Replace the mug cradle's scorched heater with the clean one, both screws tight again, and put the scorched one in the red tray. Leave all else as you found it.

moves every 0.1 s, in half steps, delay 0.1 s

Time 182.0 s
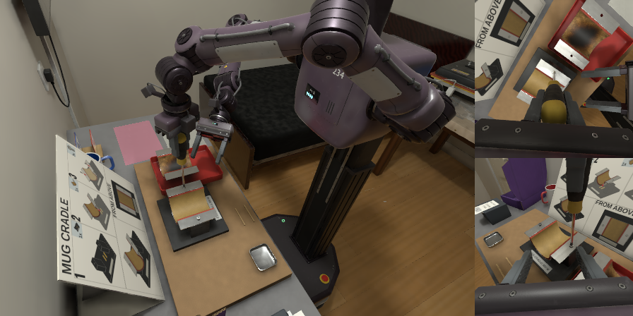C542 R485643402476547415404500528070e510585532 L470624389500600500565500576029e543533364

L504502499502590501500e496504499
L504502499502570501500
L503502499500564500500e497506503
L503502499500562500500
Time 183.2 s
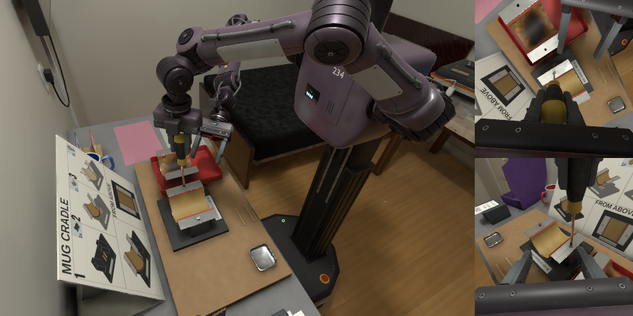C542 R485643402476547415404500528070e510585532 L471624389500600500598500480029e543532364

L506460496500494500500
L513454481500480500500
L523464461500462500500
L532482435500438500500
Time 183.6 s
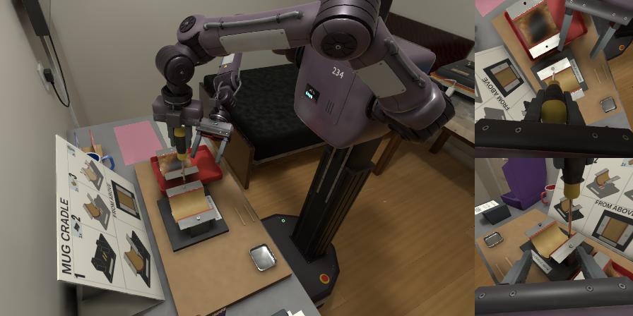C542 R485643402476546415404500528070e510585532 L472617387500600499600500492029e545529363

L541494417502416501500
L546500408502408501500
L544498414500408500500
L537502435499408497500
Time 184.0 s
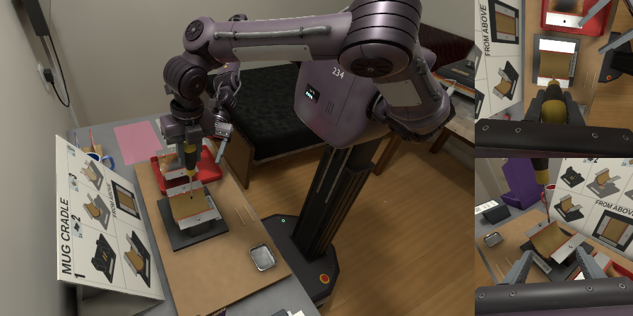C542 R485643402476547415404500528070e510585532 L480615368499600500585500553029e552528346

L525504460499410497500
L513504481500410500500e501516479
L505500493499408502500e498508493
L503498499500408500500e495502502
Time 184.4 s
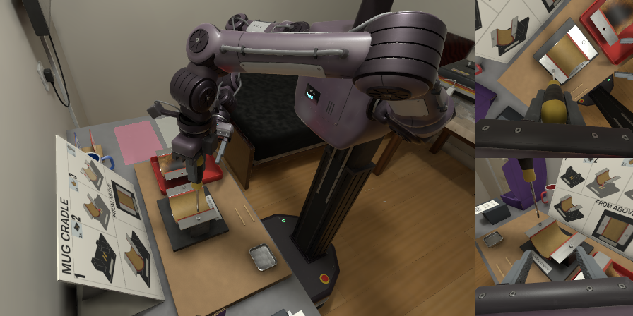C542 R485643402476547415404500528070e510585533 L485616360500600500530500595029e555531336

L503498499500408500500e494504504
L504500499500406500500e494502504
L504498499500406500500e495502502
L503498499500408500500e498498506
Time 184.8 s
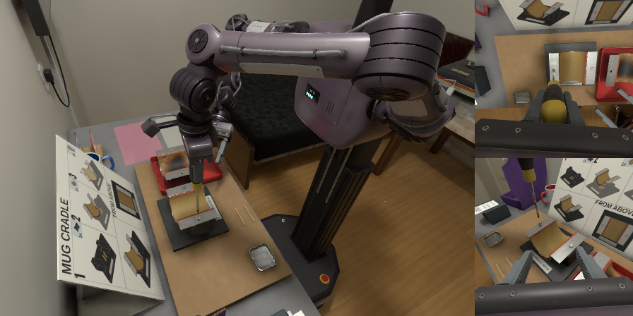C542 R485643402476546415404500528070e510585533 L485616360500600500460500592029e555532336

L503500499500408500500
L504498499500408500500e497502503
L504498499500408500500
L504498499499408502500e496500505
